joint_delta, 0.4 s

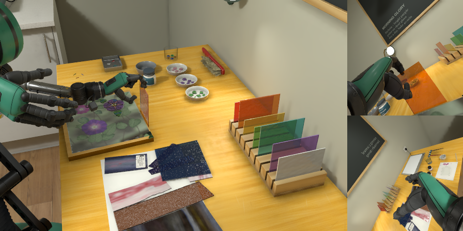R joints 77 42 -52 129 -136 71 -42, 491 17 454, 33 90 -30, 88 -40 -24, 96, tips 15 -12 123, 21 106 124, 4 106 125, -13 107 122, -28 104 102. L joints -39 10 25 128 -69 -36 94, 327 521 130, 52 60 -61, -39 -47 -79, 36, tips 16 -21 106, 17 -73 108, 4 -71 126, -10 -40 66, -21 -39 59. Torso joints 268. Camera 1001 -409 816, -41 71 -57, 87 49 -2

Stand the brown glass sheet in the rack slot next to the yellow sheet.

L471570477500515436536499t500500500i499500500m501500500r500499500l500500500
